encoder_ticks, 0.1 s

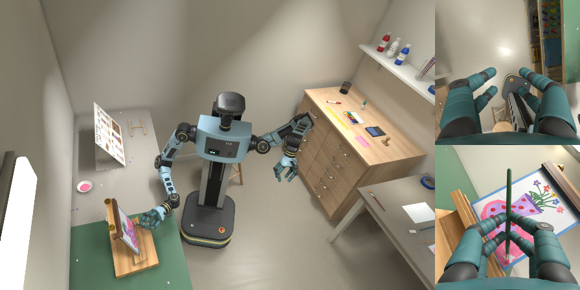R joints 6 27 -24 103 -63 -59 117, 589 -334 191, 85 -52 7, -33 -42 84, 1, tips 18 -7 131, 19 10 131, -19 9 130, -19 -8 130. L joints 32 131 4 119 -46 87 -50, 340 337 455, 31 0 -95, 26 -96 9, 36, tips 19 26 131, 19 -26 131, -19 -26 131, -19 26 131. Torso joints 699. Base. Camera 1331 -36 1589, -71 1 -70, -11 99 12
2121,2358,1772,3223,1331,1382,3374,1,18,-7,131,19,10,131,-19,9,130,-19,-8,130,2414,3534,2088,3407,1525,3033,1476,36,19,26,131,19,-26,131,-19,-26,131,-19,26,131,699,0,0,2048

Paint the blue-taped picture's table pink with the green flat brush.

2143,2348,1765,3203,1331,1390,3367,0,19,18,117,19,-30,99,-19,-29,101,-19,28,101,2413,3534,2088,3407,1525,3032,1476,36,19,26,131,19,-27,131,-19,-26,132,-19,26,131,699,0,0,2048
